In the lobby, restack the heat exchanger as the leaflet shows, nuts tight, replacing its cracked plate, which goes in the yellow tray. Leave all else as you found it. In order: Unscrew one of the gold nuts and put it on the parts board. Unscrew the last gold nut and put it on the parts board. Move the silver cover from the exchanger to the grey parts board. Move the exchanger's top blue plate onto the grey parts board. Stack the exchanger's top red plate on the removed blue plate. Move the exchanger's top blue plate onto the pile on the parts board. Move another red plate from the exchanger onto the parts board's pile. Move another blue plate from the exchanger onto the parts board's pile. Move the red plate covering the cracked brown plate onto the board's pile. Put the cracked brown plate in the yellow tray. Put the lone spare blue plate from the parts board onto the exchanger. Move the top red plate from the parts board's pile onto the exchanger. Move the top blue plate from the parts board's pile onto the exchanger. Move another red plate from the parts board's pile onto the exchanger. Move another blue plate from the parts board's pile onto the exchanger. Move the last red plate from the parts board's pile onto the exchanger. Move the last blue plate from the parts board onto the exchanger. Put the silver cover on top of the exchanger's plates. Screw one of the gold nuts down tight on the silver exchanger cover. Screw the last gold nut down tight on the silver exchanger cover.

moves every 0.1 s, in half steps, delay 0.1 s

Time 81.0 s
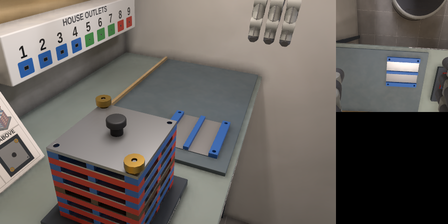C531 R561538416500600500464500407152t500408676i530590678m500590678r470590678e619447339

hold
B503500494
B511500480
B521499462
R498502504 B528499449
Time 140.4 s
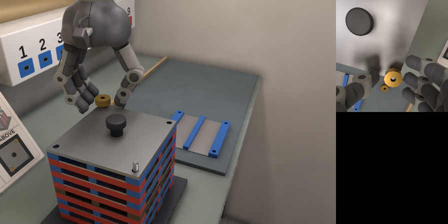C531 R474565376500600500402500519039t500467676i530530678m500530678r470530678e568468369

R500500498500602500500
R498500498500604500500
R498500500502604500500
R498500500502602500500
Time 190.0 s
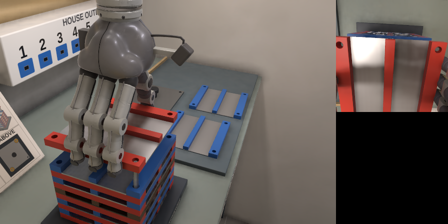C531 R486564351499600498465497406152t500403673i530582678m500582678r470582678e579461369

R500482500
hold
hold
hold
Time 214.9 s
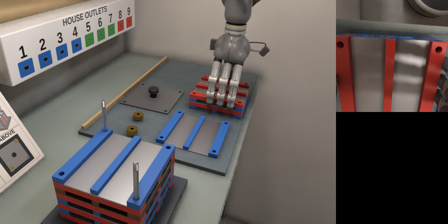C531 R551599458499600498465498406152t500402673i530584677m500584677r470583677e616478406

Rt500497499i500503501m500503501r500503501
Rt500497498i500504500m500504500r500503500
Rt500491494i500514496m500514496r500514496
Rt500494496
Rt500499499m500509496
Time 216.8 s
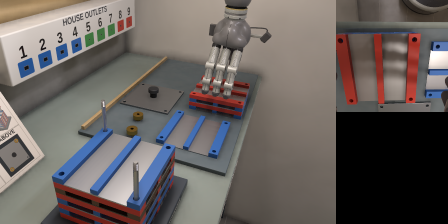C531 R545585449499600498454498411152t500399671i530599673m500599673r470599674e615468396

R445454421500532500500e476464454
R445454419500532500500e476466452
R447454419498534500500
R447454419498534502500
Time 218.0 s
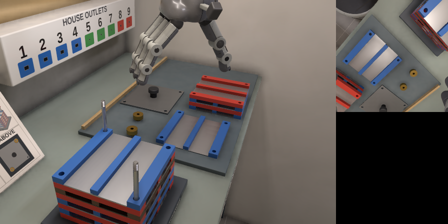C531 R511559396497600499405497469152t500399671i530599673m500599673r470599673e600453368

R440502410498536502500e464506493
R442504411500536502500e459508488
R442504411500536502500
R442504411500536502500
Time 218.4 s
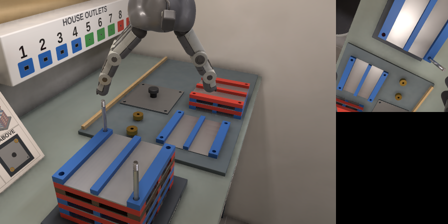C531 R496559373497600500400496501152t500399671i530599673m500599673r470599673e589454364

R441504413500536502500
R447504421500532502500
R456502434500528502500
R470502453500520502500
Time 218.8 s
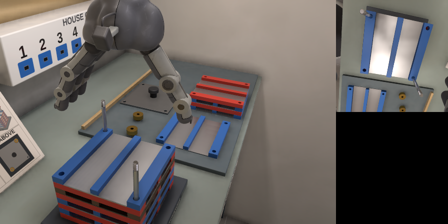C531 R485560357496600501403496525152t500399671i530599673m500599673r470599673e581457361

R481500470500512502500
R491500487
hold
hold
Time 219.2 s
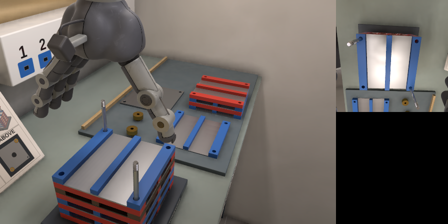C531 R480560349496600502406496535152t500399671i530599673m500599673r470599673e576458358

hold
R500508500
R500520502
R502536504
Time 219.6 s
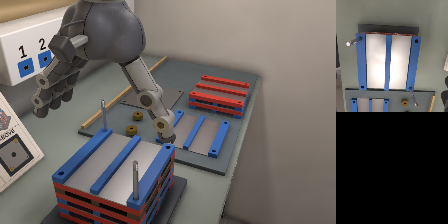C531 R480561349496600502406495535152t500399671i530599673m500599673r470599673e575459359

R504550504
R502562502
R500568500
R502566500e476522518
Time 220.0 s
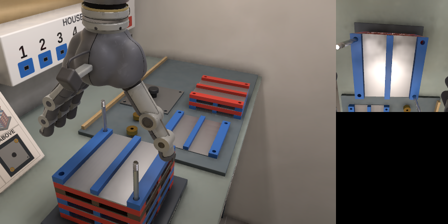C531 R481571350496600502406496535152t500399671i530599673m500599673r470599673e573461360

R502556500t500502501i500496502m500497502r500494503
R500538502t500510505i500488505m500489505r500486504
R500524500r500487504
R500512498i500491503m500490503
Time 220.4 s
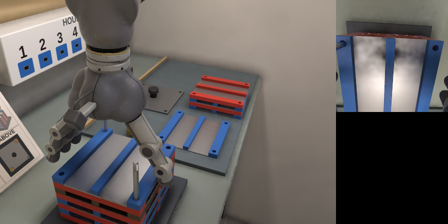C531 R481584350496600502406496535152t500401672i530596675m500596675r470594676e568465363

R500504500t500494497i500490501m500489501r500493501
Rt500495498i500497501m500496501r500498501
Rt500509505i500494503m500495503r500492503
Rt500529510i500490504m500491504r500488504
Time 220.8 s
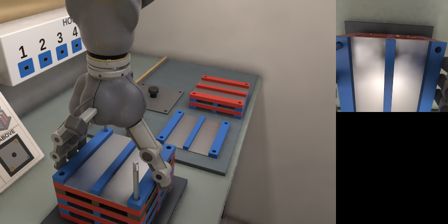C531 R481585350496600502406496535152t500400672i530584678m500584678r470584678e567466364

Rt500538511i500480505m500481505r500479504
R500500500500500500500t500535510m500480504r500478504
R500490500500500498500t500538510i500474503m500474503r500472503
R500480498498500496500t500538511m500475503r500473503
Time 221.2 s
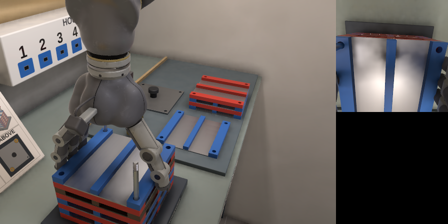C531 R481585350496600501406496535152t500405674i530584679m500584679r470583678e568466363

R498462498i500476503r500474503
R500450498
R502440498i500478504m500479504r500476504
R502436498
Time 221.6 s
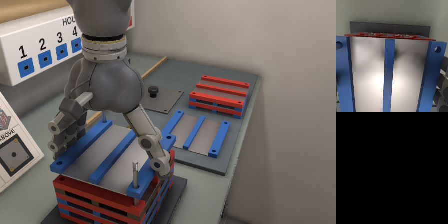C531 R481576350498600501406498535152t500403673i530582678m500582678r470581678e571463362

R502438498
R502442498
R502456498
R500472500
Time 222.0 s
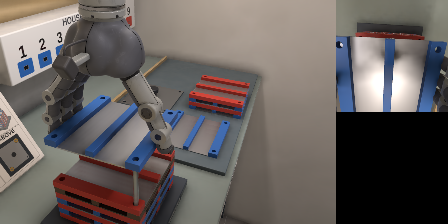C531 R481563350498600501406498535152t500403673i530582678m500582678r470581678e575459359

R500486502
hold
R500500500
hold
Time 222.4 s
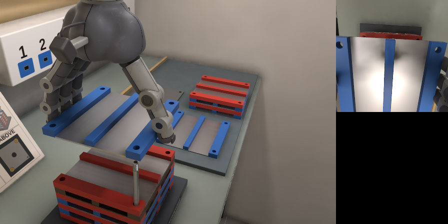C531 R481561350498600501406498535152t500403673i530582678m500582678r470581678e575459359

hold
hold
R503488506
R509480515
R521478534
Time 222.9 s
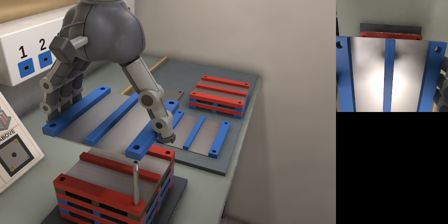C531 R481559351498600501406498535152t500403673i530582678m500582678r470581678e577458359

R535484555
R548492576t500539511i500477504m500478504e543484516
R555498587
R556500591
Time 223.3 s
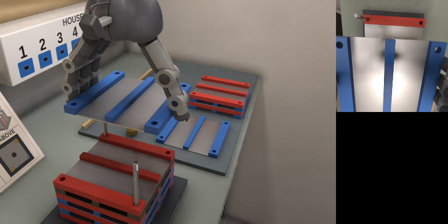C531 R489557364498600501406497535152t500403673i530582678m500582678r470581678e586455361

R556502591
R556502591
R556502591
R556502591
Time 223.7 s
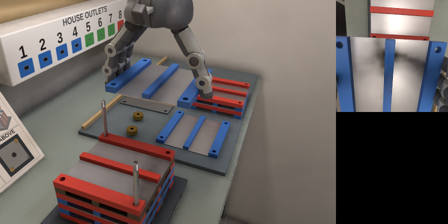C531 R502557385498600500406497535152t500403673i530582678m500582678r470581678e594452363

R556504591
R555512589e526502522
R555520587e522506528
R553530587t500538511r500475504e517510532
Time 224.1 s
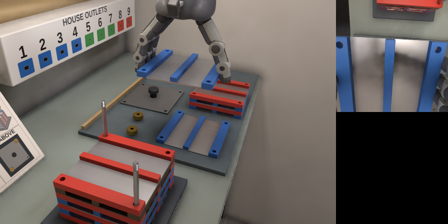C531 R514560405498600500406498535152t500403673i530582678m500582678r470581678e599453368

R551538583502500500500
R549544581
R549548581
R549548581
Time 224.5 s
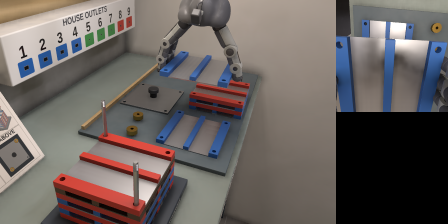C531 R524567422497600501406497534152t500402673i530582678m500582678r470581678e601455374

R551548581
R551548581
R549548579
R548550576
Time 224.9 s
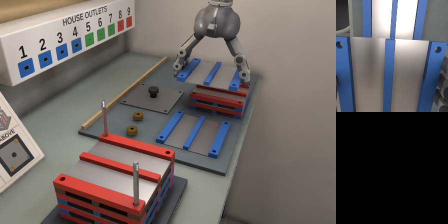C531 R535578440498600501406497535152t500402673i530582678m500582678r470581678e603461385

R544552570t500537511e516536552
R532552553
R519550534
R509538513
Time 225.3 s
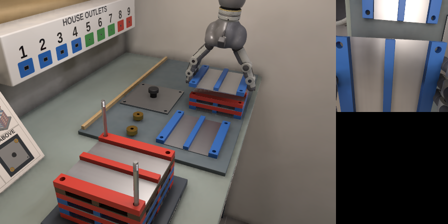C531 R544592456498600500406497535152t500402673i530582678m500582678r470581678e605470397

R502526502t500527510i500482504m500484504r500481504
Rt500509504i500494502m500495502r500494502
Rt500499500i500501500m500501500r500501500
R500500498500500500500t500498499i500502500m500502500r500502500
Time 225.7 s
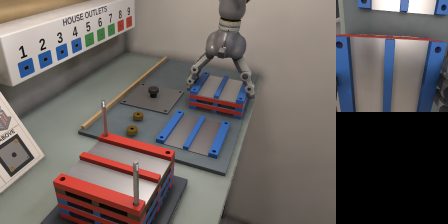C531 R545596457497600501406497535152t500401673i530583678m500583678r470582678e605472399

Rt500498499i500503500m500503500r500503500
Rt500497498i500504500m500504500r500504500
Rt500491494i500515495m500514495r500515495
Rt500494495i500513495
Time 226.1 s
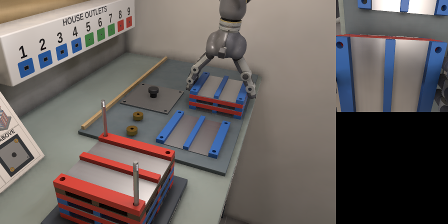C531 R545596457497600501406497535152t500399671i530586678m500586678r470586678e605472399

Rt500499499r500510496
Rt500504502
Rt500505503
hold
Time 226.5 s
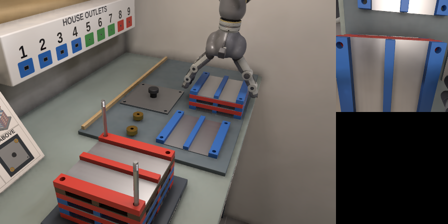C531 R545596457497600501406497535152t500395668i530599673m500598674r470598673e605472399

hold
hold
R500488500
R500474498
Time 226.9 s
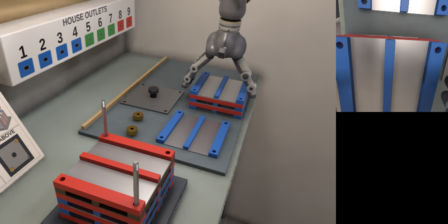C531 R545595457497600501406497535152t500399670i530599673m500598673r470599673e605471398

R495456490500496500500
R488442477500490500500
R476440456500480500500
R463446437500472500500
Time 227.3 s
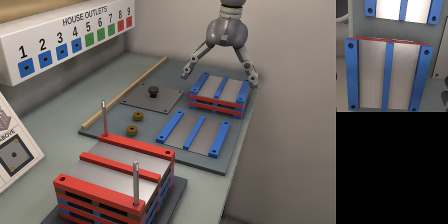C531 R543586453497600502404497529152t500399670i530599673m500598673r470599673e606467394

R456452424500468500500
R455458420498468500500
R457460418498466500500
R455460418498466500500
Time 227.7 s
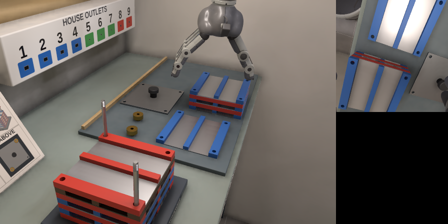C531 R534575436496600501400496505152t500399670i530599673m500598673r470599673e606460384

R453458418498466500500e499482468
R455458420498466500500e498484472
R457460422498466500500e494486471
R455462418498466500500e492488471
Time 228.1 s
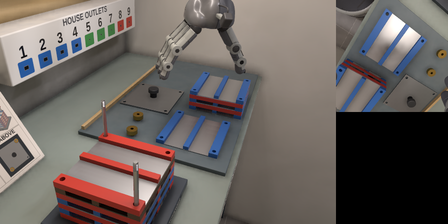C531 R523565416496600499403496475152t500399670i530599673m500598673r470599673e605454374

R453468416500464500500e490490475
R451472415500464500500
R451482413498464500500
R451490413498462500500
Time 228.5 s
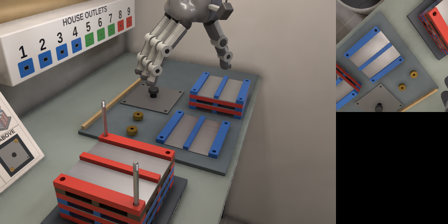C531 R512559396497600499414496449152t500399670i530599673m500598673r470599673e602453369

R451498411498462500500
R449502411498464502500
R451504411498464502500
R451504411500462500500
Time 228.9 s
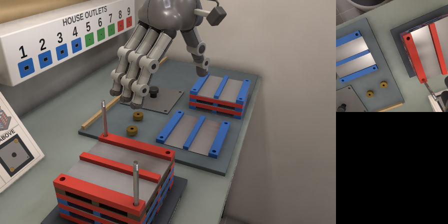C531 R502559376497600497433496426152t500399670i530599673m500598673r470599673e595454369

R451504411500462500500e459518508
R451504413500464502500e457520510
R456502426498468502500e459518505
R465502437498474500500e464516501
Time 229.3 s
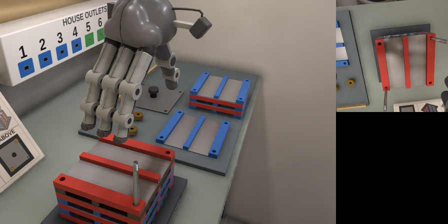C531 R492559359498600497453496412152t500399670i530599673m500598673r470599673e588457370

R476502456500482500500
R486502473500488502500
R493500487
hold
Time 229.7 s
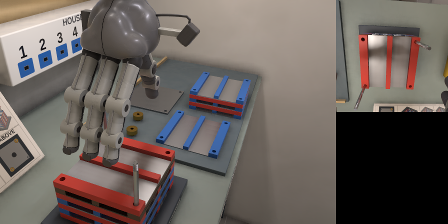C531 R488560351498600496465496406152t500399670i530599673m500598673r470599673e581460369

hold
hold
hold
hold
R498510502
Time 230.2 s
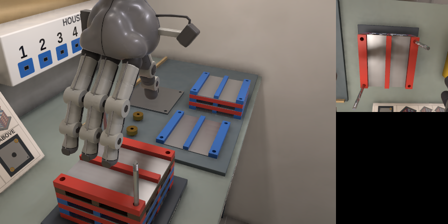C531 R488560350498600496465496407152t500399670i530599673m500598673r470599673e581460369

R496522502
R496542502
R494558501
R496570502
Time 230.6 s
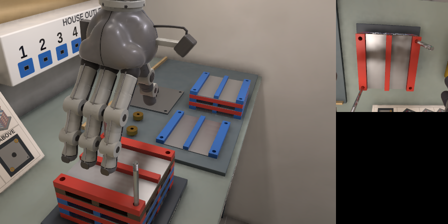C531 R487567351498600496465496407152t500399670i530599673m500598673r470599673e578463372

R498576500
R500570500
R502562500t500502501i500496502m500496502r500497502
R502544500t500510506i500489505m500489505r500489505
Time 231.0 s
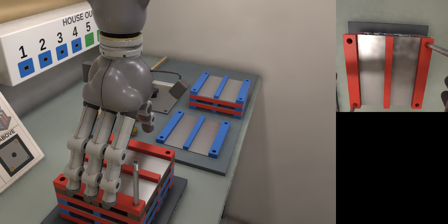C531 R486583351499600496465496407152t500399670i530599673m500598673r470599673e572468375

R500528502i500489505r500489505
R500514500t500509504i500491503m500491503r500489503
Rt500497498i500490501m500489501r500489501
Ri500487500m500488500r500488500
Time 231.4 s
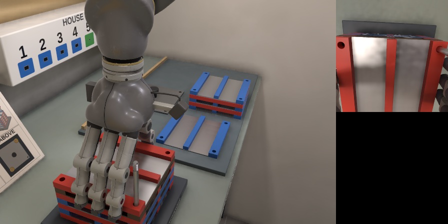C531 R486588351498600496464496407152t500404674i530587678m500587678r470587678e570470375

Rt500505503i500498501m500499501r500498501
Rt500525510i500496503m500497503r500496503
Rt500540513i500490505m500489505r500489505
R500498498t500541511i500483505m500483505r500483505
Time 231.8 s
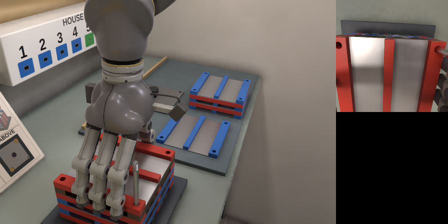C531 R486588351498600496465496407152t500402673i530584678m500585678r470584678e570470375

R498490496500500498500t500543511i500477504m500477504r500477504
R499476494502500498500
R499456494t500541511r500477504e513486491
R500440496i500479504m500479504e521482492
